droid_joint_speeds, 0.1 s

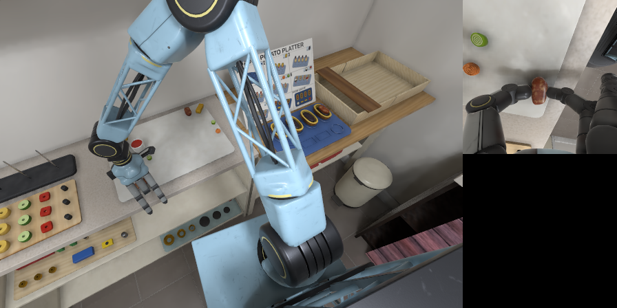R joints -7 37 43 120 -42 39 -122, 479 369 24, 1 0 -100, -94 -34 -1, 23, tips 0 -26 157, 30 117 164, 0 21 159, -30 117 163. Torso joints 481. Camera 8 179 762, 54 -20 -82, -35 -94 0

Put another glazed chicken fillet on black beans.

[0.31, -0.30, 0.23, 0.07, 0.31, 0.15, -0.14, 0.95, 0.000, 0.000, 0.000, 0.000, -0.020, 0.017, 0.000, 0.000, 0.000, 0.000, -0.018, 0.014, -0.001]
